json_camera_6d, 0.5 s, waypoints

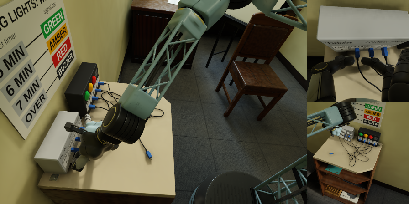R -256 168 612, -66 41 64, 15 -75 64, 16, tips 0 -21 158, 30 122 159, 0 19 160, -30 125 157. Camera 628, 11 -69 -71
{"arm": {"position": [-0.256, 0.168, 0.612], "rotation": [-0.740, -0.513, -0.434, 0.149, -0.755, 0.639], "gripper": 0.016, "thumb": [0.000, -0.021, 0.158], "index": [0.030, 0.122, 0.159], "middle": [0.000, 0.019, 0.160], "ring": [-0.030, 0.125, 0.157]}}

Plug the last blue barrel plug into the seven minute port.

{"arm": {"position": [-0.212, 0.155, 0.602], "rotation": [-0.742, -0.425, -0.519, 0.003, -0.776, 0.630], "gripper": 0.018, "thumb": [0.000, -0.022, 0.158], "index": [0.030, 0.126, 0.156], "middle": [0.000, 0.019, 0.160], "ring": [-0.030, 0.126, 0.156]}}
